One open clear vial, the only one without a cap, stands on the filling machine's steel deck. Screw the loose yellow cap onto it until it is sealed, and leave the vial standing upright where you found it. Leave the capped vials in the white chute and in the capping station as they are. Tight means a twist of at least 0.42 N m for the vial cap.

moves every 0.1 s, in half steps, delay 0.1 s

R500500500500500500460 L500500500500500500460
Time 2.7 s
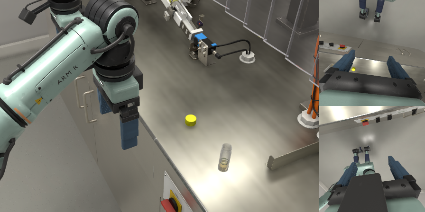C542 R484641393500600500546500411094e433619353 L452647456500600500454500589094e384619463

R504504504500500498460 L500500500500474500460
R507512513502500496460 L500500500500434500463
R516526531507498490500 L500500500500398500500
R527544550511498483500 L500500500500374500500
R537560571516496475500 L500500500500366500500
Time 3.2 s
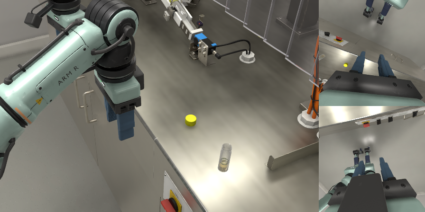C542 R486644397504600502547500412046e432619352 L452647456500600500422500563039e384619463

R548576590518496469500 L500500500500362500500
R553584602520494467500 L500500500500360500500
R557588608522494465500 L500500500500360500500
R556590610525494464500 L500500500500360500500
R556590610525494462500 L500500500500360500500
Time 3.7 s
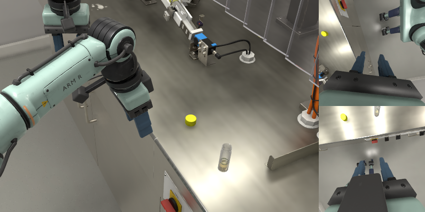C542 R496660414524596515549501413046e432619352 L452647456500600500403500477039e384619462

R556590610525494462500 L500500500500384500500
R556588610525492462500 L500500500500424500500
R556588612525492464500
R556588612525492464500
R554588612525494464500
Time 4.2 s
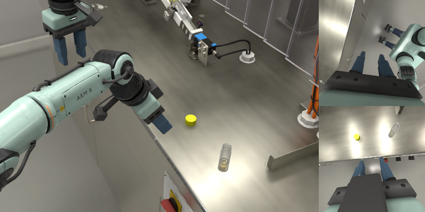C542 R508677435546584529553501415046e438622356 L452647456500600500427500432039e384619461

R554586612525494462500
R549582608525492464500
R543576601522492467500
R534562583518492473500
R524546564513494481500
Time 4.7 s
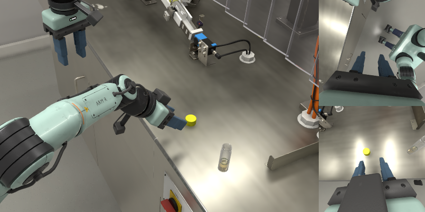C542 R518692454561567542556500417046e449629366 L452647456500600500427500432039e384619461

R515530541509496487500
hold
hold
R502502504
hold
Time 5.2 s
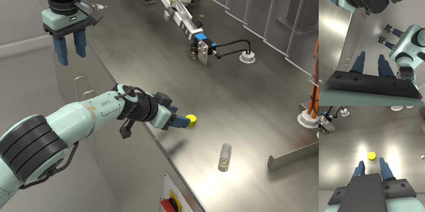C542 R519696459564562545558500418046e451631370 L452647456500600500427500432039e384619461

hold
R510506507
R519512513
R536524527
R546532533
R546532533
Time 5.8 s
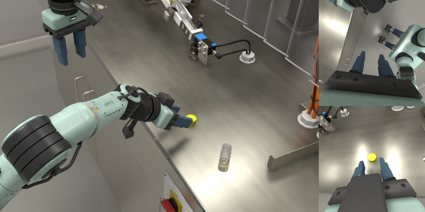C542 R523698461564562545558500418046e455634373 L452647456500600500427500432039e384619461

R538528527
R523518518
R511510509
hold
R502502500500500500460
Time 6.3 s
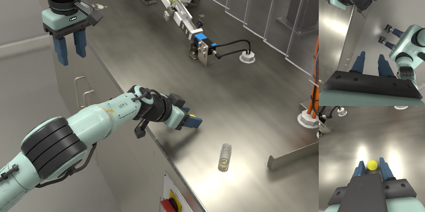C542 R528702465564562545558500418046e458639377 L452647456500600500427500432039e384619461

R502500500500500500460
R502500500500500500460
R500500500
hold
hold
hold
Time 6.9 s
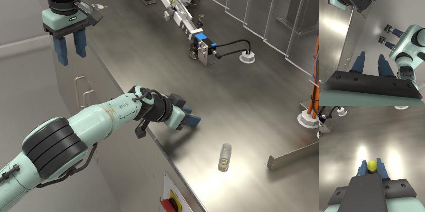C542 R529702465564562545558500418029e458639377 L452647456500600500427500432039e384619461

R500488500
R502474496
R509454483
R519438461
R531430434
R540428413
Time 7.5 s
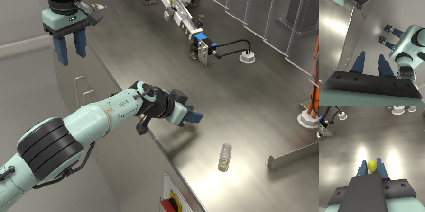C542 R531694461564562545558500418029e456636373 L452647456500600500427500432039e384619461

R548430395
R550430389
R552434387e485484427
R552442387
R552460391
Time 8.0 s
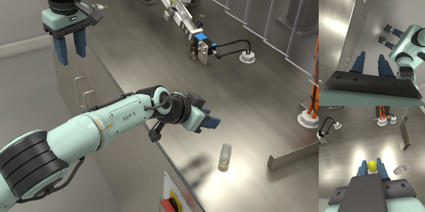C542 R540681440564562545558500418029e452632359 L452647456500600500427500432039e384619461

R547476397
R538488418
R528494440
R517498465
hold
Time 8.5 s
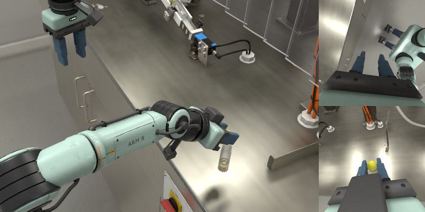C542 R547678425564562545558500418029e451631352 L452647456500600500427500432039e384618461

hold
hold
R500500498
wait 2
R500508500
R500516498
R500522498
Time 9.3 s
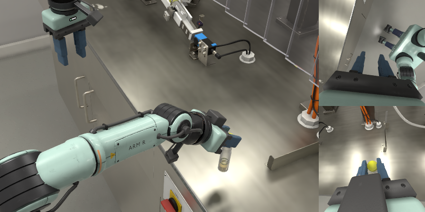C542 R547678424564562545558500418029e451632351 L452647456500600500427500432039e384618461

R500526498
R500524500
R500522500
hold
R500510500
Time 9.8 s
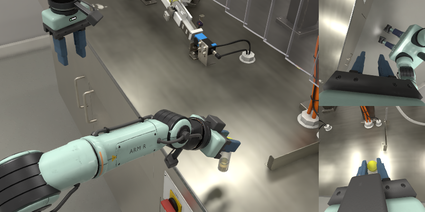C542 R547683424564562545558500418029e452632352 L452647456500600500427500432039e384618461

hold
hold
hold
R500504500500500500517
hold
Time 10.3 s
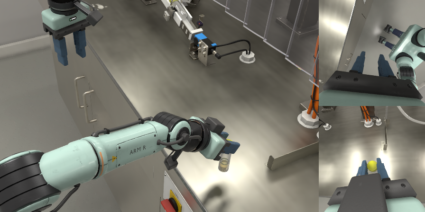C542 R547683424565561545558500418029e452632352 L452647456500600500427500432039e384618461

hold
hold
R500502500
R500510500502500498500
R502524500504500494500
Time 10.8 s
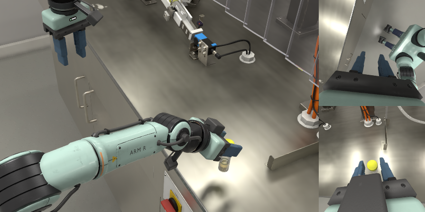C542 R547684424565561545558500418046e452632352 L452647456500600500427500432039e384618461

R502542500507500490500
R502548500507502488500
R502544500507502490500
R500532502507500492500
R496530504504498496500
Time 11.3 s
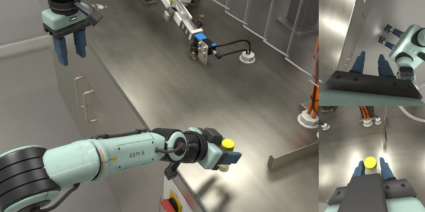C542 R547691424568556547557500418046e451631356 L452647456500600500427500432039e384618461

R492538505504496500500e491490545
R494536506502498500500e486488559
R498522502502500496500e479484571
R504510496505502492500e479486565
R505506492505502490500e484492553
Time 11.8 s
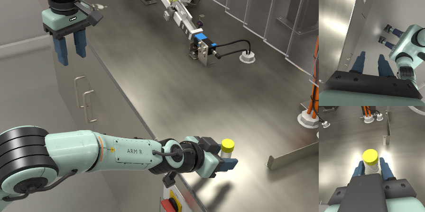C542 R546697425568554550558501419046e449629366 L452647456500600500427500432039e384618461

R505508492
hold
R502502498
R502500500500500498460
R500500500500500500460
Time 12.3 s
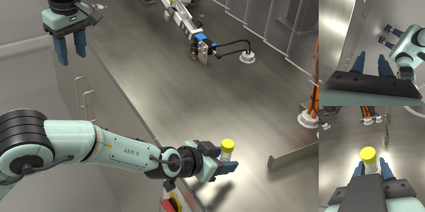C542 R547698424571550550558500418046e448628370 L452647456500600500427500432039e384619461

R500500500500500500462
hold
hold
R500494500
R500486500
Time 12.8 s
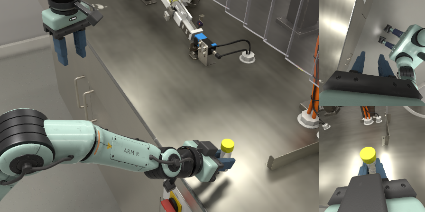C542 R547698424571550550558500418023e448628370 L452647456500600500427500432039e384619461

R500474500
R500468500
R500474500
R502482500
hold
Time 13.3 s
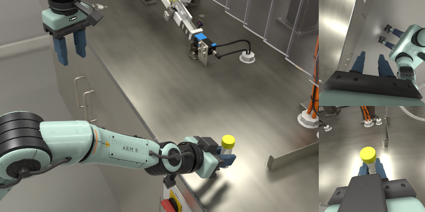C542 R547694424571550550558500418023e447627367 L452647456500600500427500432039e384619461

hold
hold
hold
R488500503
R475500508
